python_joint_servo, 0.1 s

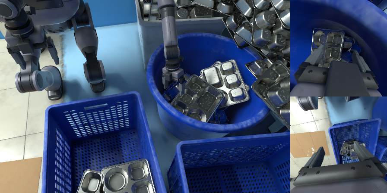R joints 95 6 -83 88 -85 97 -97, 403 20 704, 0 0 -100, 0 100 0, 94. L joints 11 72 -50 79 65 -32 -45, 372 551 359, 33 8 -94, -79 -53 -32, 94. Torso joints 66. Camera 956 228 1210, -55 16 -82, 24 97 3
right.servo_j([1.657, 0.098, -1.453, 1.531, -1.489, 1.699, -1.699])
right.gripper.move(0.094)
left.servo_j([0.201, 1.254, -0.878, 1.377, 1.130, -0.559, -0.781])
left.gripper.move(0.094)
torso.move(0.066)

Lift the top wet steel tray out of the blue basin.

right.servo_j([1.697, 0.091, -1.425, 1.509, -1.454, 1.734, -1.704])
left.servo_j([0.201, 1.268, -0.879, 1.394, 1.131, -0.564, -0.772])
torso.move(0.042)
